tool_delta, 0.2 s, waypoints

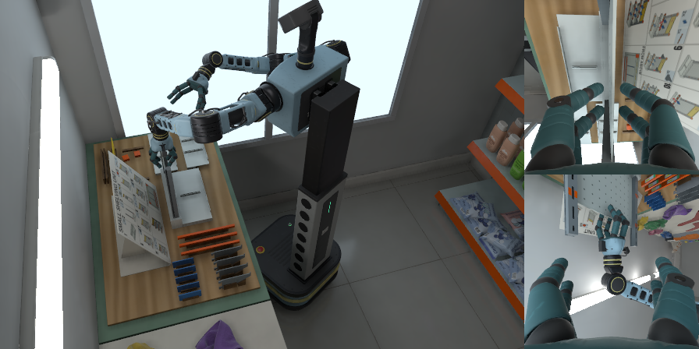R -275 1185 1484, -44 38 -81, 88 1 -48, 112, tips 18 -66 131, 19 66 131, -19 66 131, -19 -66 131. L -361 1353 1333, -4 100 -1, -96 -5 -28, 21, tips 19 19 131, 19 -18 131, -19 -18 131, -19 19 131. Base. Camera 1611, 2 73 68, 100 -2 0

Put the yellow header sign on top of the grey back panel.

R500500500t500500501i500499500m500500500r500500500 L500501478t500500500i500500500m500500500r500500500 B500500500
